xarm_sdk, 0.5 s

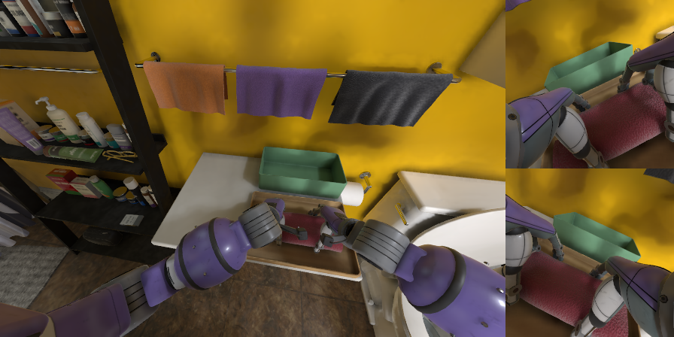R 439 -139 33, 2 21 -98, 100 0 2, 96, tips 15 -10 123, 24 104 125, 6 104 125, -10 40 66. L 443 -31 32, 2 -21 -98, -100 0 -2, 96, tips 15 11 123, 24 -104 125, 7 -105 126, -10 -40 66. Base. Head 9 45. Camera 174 13 534, 70 11 -70, 16 -99 0
right.set_servo_cartesian([439.1, -139.4, 32.9, 178.8, -12.1, 90.5])
right.set_gripper_position(850)
right.move_thumb(15.0, -10.1, 123.3)
right.move_index(23.7, 104.5, 124.7)
right.move_middle(6.3, 104.1, 125.5)
right.move_ring(-10.1, 39.9, 65.6)
left.set_servo_cartesian([443.3, -30.8, 32.1, -178.9, -12.4, -90.0])
left.set_gripper_position(850)
left.move_thumb(14.6, 10.8, 123.2)
left.move_index(23.8, -103.6, 124.6)
left.move_middle(6.7, -104.6, 125.5)
left.move_ring(-9.9, -40.1, 66.0)
base.move(0.0, 0.0, 0.0)
head.move(9.2, 44.6)

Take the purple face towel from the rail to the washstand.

right.set_servo_cartesian([441.1, -140.2, 64.6, 177.3, -11.8, 90.8])
right.move_thumb(15.0, -11.0, 123.3)
right.move_index(23.6, 104.0, 124.9)
right.move_middle(6.3, 104.3, 125.4)
right.move_ring(-10.1, 39.9, 65.7)
left.set_servo_cartesian([445.2, -26.9, 64.5, -177.2, -12.2, -90.4])
left.move_thumb(14.8, 11.5, 123.0)
left.move_index(23.8, -103.7, 124.6)
left.move_middle(6.7, -105.3, 125.0)
left.move_ring(-9.9, -40.2, 65.8)
base.move(-0.1, 0.2, 0.0)
head.move(9.3, 44.6)
